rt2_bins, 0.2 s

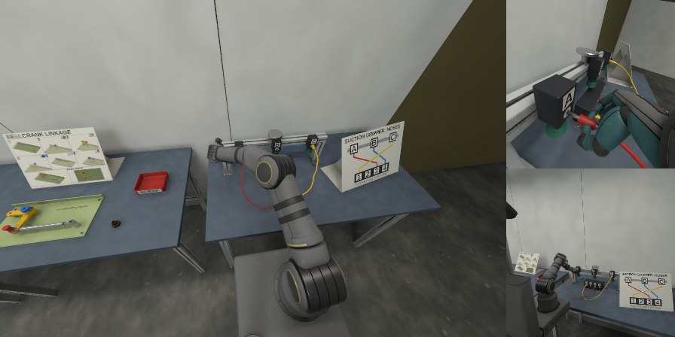R 632 116 161, 51 1 -86, 0 -100 -1, 4, tips 15 26 90, 16 46 92, 5 38 52. Base. Head -9 49. Camera 18 148 783, 65 -10 -75, -15 -99 0

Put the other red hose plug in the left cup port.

0 130 128 127 128 128 128 255 128 132 127 129 126 126 128 128 129 128 128 128 128 128
